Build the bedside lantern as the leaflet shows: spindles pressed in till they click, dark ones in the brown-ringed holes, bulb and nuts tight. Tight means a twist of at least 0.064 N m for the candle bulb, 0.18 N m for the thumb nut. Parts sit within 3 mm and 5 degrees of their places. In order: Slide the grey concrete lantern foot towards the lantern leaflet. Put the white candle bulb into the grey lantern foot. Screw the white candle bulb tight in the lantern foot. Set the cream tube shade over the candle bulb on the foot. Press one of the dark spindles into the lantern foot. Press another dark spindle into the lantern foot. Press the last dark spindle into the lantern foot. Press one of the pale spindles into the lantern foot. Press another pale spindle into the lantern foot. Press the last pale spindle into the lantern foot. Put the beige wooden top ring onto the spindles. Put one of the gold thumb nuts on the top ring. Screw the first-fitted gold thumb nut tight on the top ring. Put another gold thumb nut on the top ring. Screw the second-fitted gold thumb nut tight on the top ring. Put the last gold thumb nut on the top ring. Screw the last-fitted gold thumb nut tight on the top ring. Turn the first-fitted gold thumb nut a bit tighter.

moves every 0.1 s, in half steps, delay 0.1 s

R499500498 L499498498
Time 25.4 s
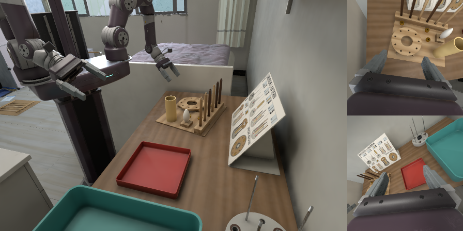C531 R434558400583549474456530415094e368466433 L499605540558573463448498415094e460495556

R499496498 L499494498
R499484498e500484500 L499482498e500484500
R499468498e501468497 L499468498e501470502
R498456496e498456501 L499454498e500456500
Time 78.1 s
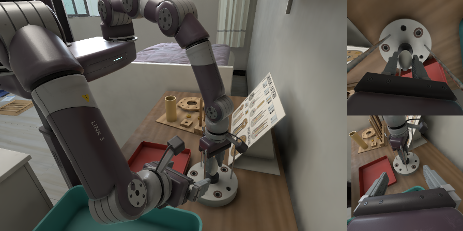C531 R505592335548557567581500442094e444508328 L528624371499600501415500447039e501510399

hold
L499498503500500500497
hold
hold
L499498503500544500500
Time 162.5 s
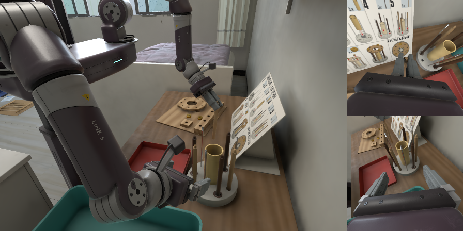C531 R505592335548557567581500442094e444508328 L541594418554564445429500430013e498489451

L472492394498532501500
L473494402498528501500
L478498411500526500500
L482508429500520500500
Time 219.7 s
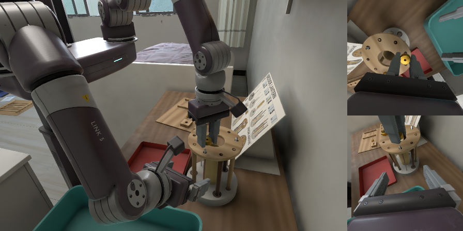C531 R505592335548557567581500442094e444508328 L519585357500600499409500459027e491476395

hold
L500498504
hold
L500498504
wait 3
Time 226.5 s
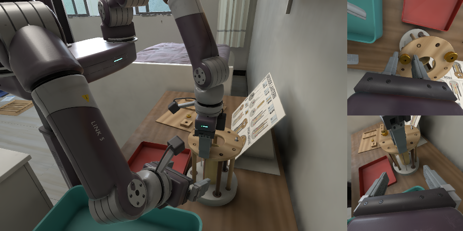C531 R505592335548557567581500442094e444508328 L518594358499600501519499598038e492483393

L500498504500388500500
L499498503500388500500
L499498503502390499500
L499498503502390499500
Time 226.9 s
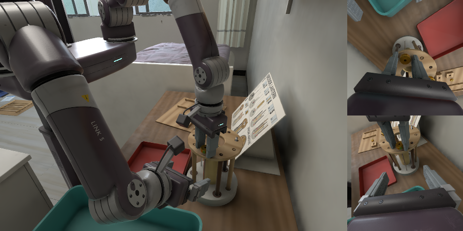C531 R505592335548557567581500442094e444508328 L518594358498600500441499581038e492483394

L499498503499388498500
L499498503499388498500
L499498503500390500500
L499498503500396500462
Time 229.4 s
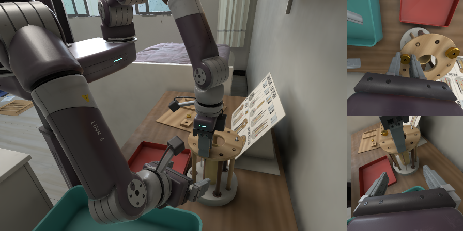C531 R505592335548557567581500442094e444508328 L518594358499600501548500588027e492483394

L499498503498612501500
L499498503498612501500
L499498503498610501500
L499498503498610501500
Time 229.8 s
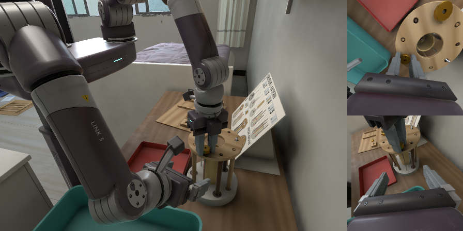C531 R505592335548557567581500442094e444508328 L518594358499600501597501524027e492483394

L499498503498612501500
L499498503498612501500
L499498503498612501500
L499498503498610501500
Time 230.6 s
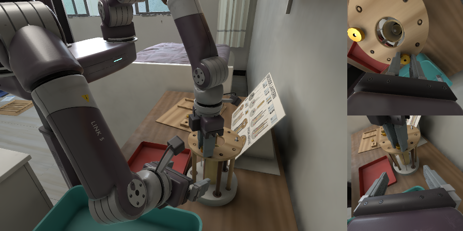C531 R505592335548557567581500442094e444508328 L518594358499600501516501401027e492483394

L499498503498612501500
L499498503498604501500
L499498503498570501500
L499498503498524501511
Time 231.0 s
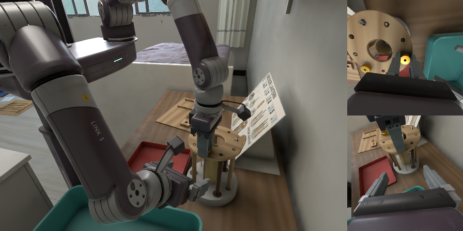C531 R505592335548557567581500442094e444508328 L518594358499600501442500418027e492484394

L499498503498464501500
L499498503500414500500
L499498503500392500500
L499498503500388500500
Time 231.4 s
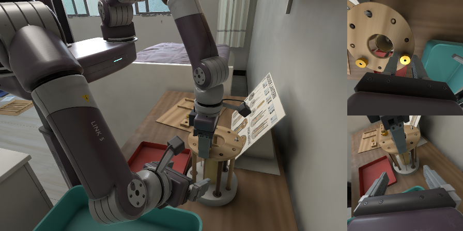C531 R505592335548557567581500442094e444508328 L518594358499600500474500403038e492484394

L499498503502388499500
L499498503502390499500
L499498503500390500500
L499498503500388500500
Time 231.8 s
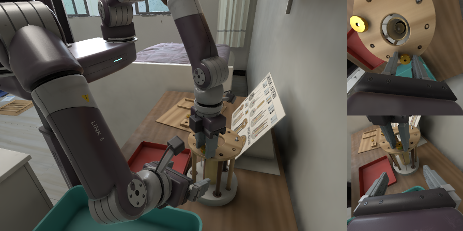C531 R505592335548557567581500442094e444508328 L518594358499600501553501415038e492484394

L499498503502388499500
L499498503502390499500
L499498503500390500500
L499498503500388500500
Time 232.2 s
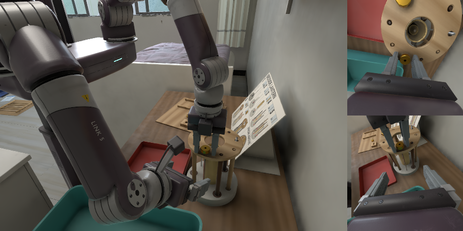C531 R505592335548557567581500442094e444508328 L518594358499600501598501482038e492484394

L499498503500388500500
L499498503500388500500
L499498503500388500500
L497498504500390500500
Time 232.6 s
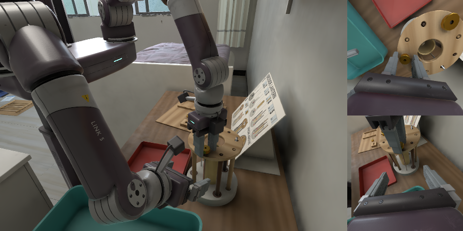C531 R505592335548557567581500442094e444508328 L518594358499600500579501561038e492484394

L497498504500390500500
L499498503500388500500
L499498503500388500500
L499498503500390500500
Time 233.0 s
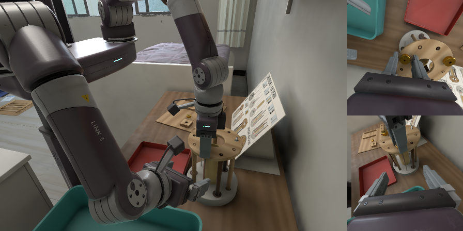C531 R505592335548557567581500442094e444508328 L518594358499600500509500600038e492484394

L499498503500390500500
L499498503500388500500
L499498503500388500500
L498498501500388500500
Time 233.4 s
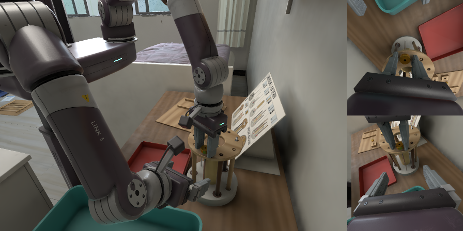C531 R505592335548557567581500442094e444508328 L518594358499600500433499574038e492484395

L498498501500390500500
L499498503500390500500
L499498503500390500500
L499498503500396500462
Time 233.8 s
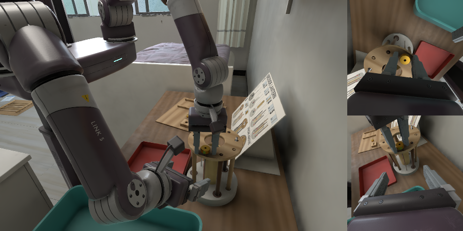C531 R505592335548557567581500442094e444508328 L518594358499600500400499501038e492484395

L499498503500430500500
L499498503500468500500
L499498503
L499498503500498500500
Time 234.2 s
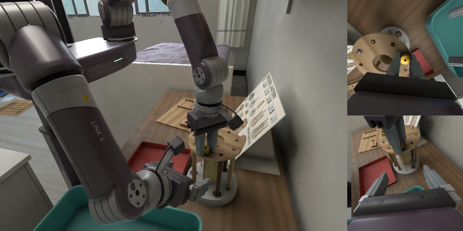C531 R505592335548557567581500442094e444508328 L518594358499600500409499459027e492484395

hold
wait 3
L499498503500546500500
L499498503500592500500
L499498503500610500500
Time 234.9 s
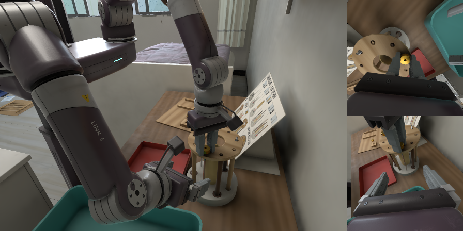C531 R505592335548557567581500442094e444508328 L518594358499600500404499471027e492484395

L499498503500612500500
L499498503498612501500
L499498503498610501500
L499498503498610501500
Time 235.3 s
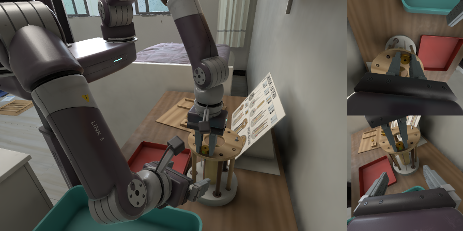C531 R505592335548557567581500442094e444508328 L518594358499600500414499550027e492484395

L499498503500612500500
L499498503500612500500
L499498503498612501500
L499498503498610501500
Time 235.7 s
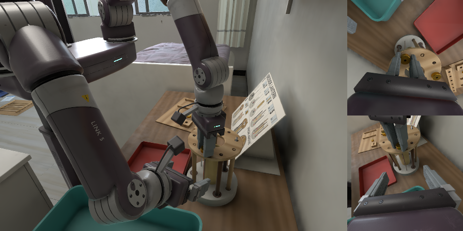C531 R505592335548557567581500442094e444508328 L518594358499600501479499598027e492484395

L499498503498610501500
L499498503497612499500
L499498503497612499500
L499498503498612501500
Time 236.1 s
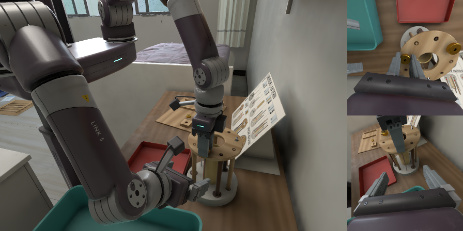C531 R505592335548557567581500442094e444508328 L518594358499600501557500582027e491484395

L499498503498610501500
L499498503498610501500
L499498503500612500500
L499498503500612500500
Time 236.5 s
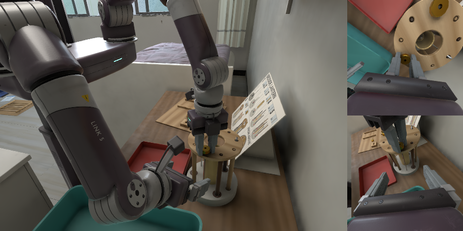C531 R505592335548557567581500442094e444508328 L518594358499600501599501514027e491484395

L499498503498612501500
L499498503498612501500
L499498503500610500500
L499498503500610500500
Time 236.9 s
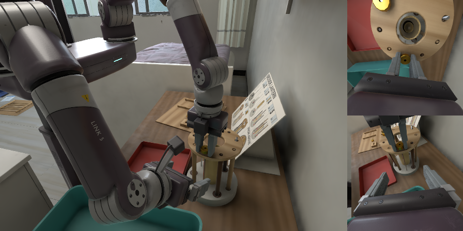C531 R505592335548557567581500442094e444508328 L518594358499600500577501436027e491484395

L499498503498612501500
L499498503498612501500
L499498503500612500500
L499498503499612498500
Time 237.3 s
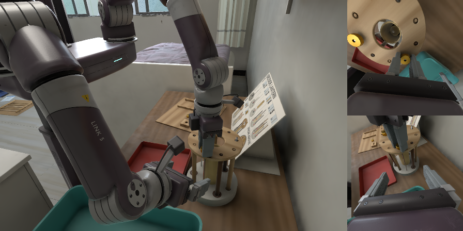C531 R505592335548557567581500442094e444508328 L518594358499600500505501400027e491485395

L499498503497604499500
L499498503498570501500
L499498503498524501512
L499498503500464500500
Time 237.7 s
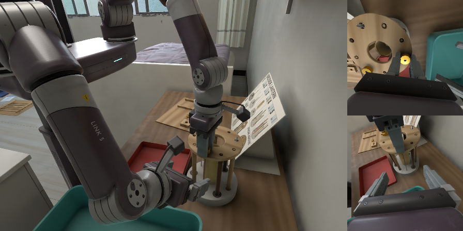C531 R505592335548557567581500442094e444508328 L518594358500600500439500421027e491485395

L499498503500414500500
L499498503500392500500
L499498503500388500500
L499498503500388500500
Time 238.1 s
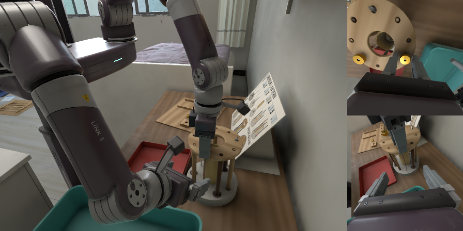C531 R505592335548557567581500442094e444508328 L518594358499600500484500401039e491485395

L499498503500388500500
L499498503500390500500
L499498503502390499500
L499498503502388499500
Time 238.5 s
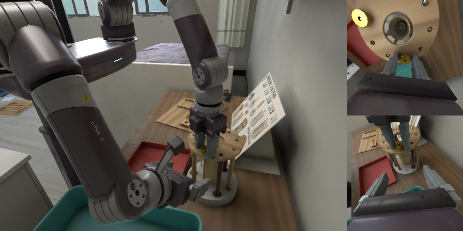C531 R505592335548557567581500442094e444508328 L518594358499600500562500421039e491484395

L499498503500388500500
L499498503500388500500
L499498503500388500500
L499498503500390500500
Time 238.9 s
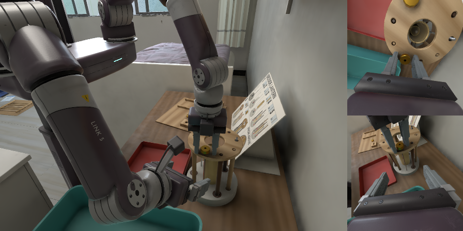C531 R505592335548557567581500442094e444508328 L518594358499600501600501493039e491485395

L499498503500390500500
L499498503500388500500
L499498503500388500500
L498498501500388500500
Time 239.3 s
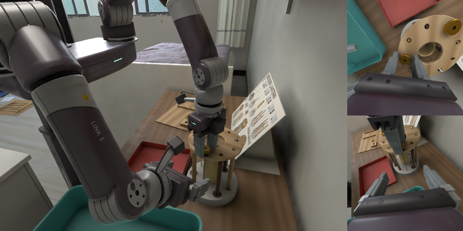C531 R505592335548557567581500442094e444508328 L518594358499600501573500568039e491485395

L498498501500390500500
L499498503500390500500
L499498503500388500500
L499498503500388500500
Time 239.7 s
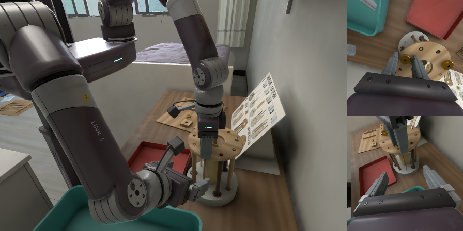C531 R505592335548557567581500442094e444508328 L518594358499600500499499600039e491485395

L499498503500390500500
L499498503500390500500
L499498503500388500500
L499498503500388500500
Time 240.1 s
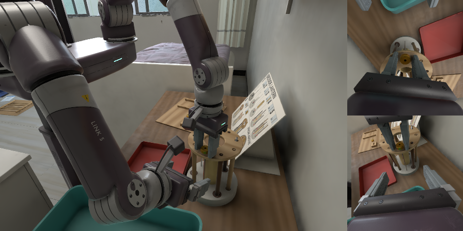C531 R505592335548557567581500442094e444508328 L518594358499600500426499567039e491485395

L499498503500390500500
L499498503502390499500
L499498503502396499462
L499498503500430500500
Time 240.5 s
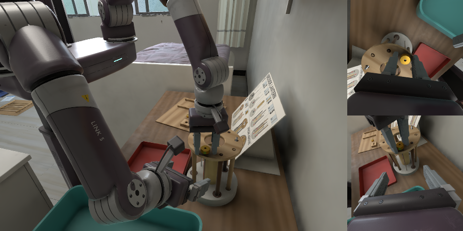C531 R505592335548557567581500442094e444508328 L518594358499600500400499491039e491485395

L499498503500468500500
hold
hold
hold
